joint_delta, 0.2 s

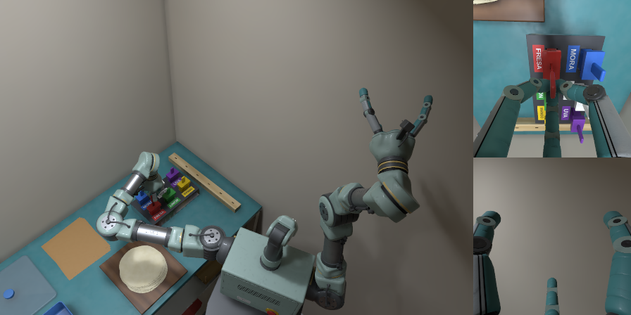R joints 164 -16 34 57 32 -147 164, 230 -145 982, 96 21 18, 27 -86 -44, 142, tips 0 -82 147, 71 41 147, -71 41 147. L joints 90 108 -77 114 -132 128 61, 226 581 173, -1 2 -100, -19 98 2, 3, tips 0 11 146, 9 -4 146, -6 -4 146. Torso joints 381. Base. Camera -511 -8 1533, 62 19 -76, 37 -93 7

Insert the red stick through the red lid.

R499500500500500501500500i500500500m500500500 L537522423515527413550497t500488494i487511490m512507492 B500500500
